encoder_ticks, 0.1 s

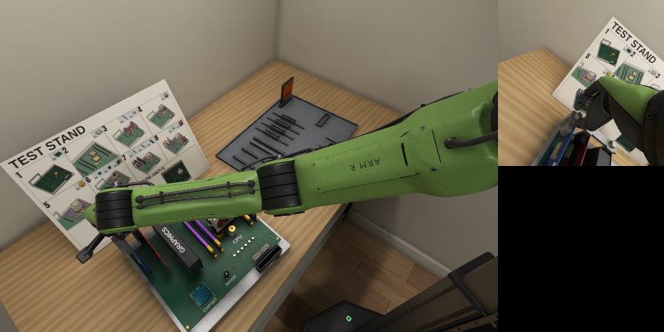R joints 25 32 63 -67 52, 558 -517 112, 0 0 -100, 48 -87 0, 6, tips 9 32 125, 23 61 126, 6 45 70, -10 41 63. Torso joints 847. Base. Camera 390 -117 730, -25 -57 -78, -91 41 0
2338,2412,2764,1282,2645,6,9,32,125,23,61,126,6,45,70,-10,41,63,847,0,0,2048

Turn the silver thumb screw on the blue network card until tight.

2338,2412,2764,1282,2645,0,5,39,124,26,54,125,6,45,69,-10,41,63,847,0,0,2048
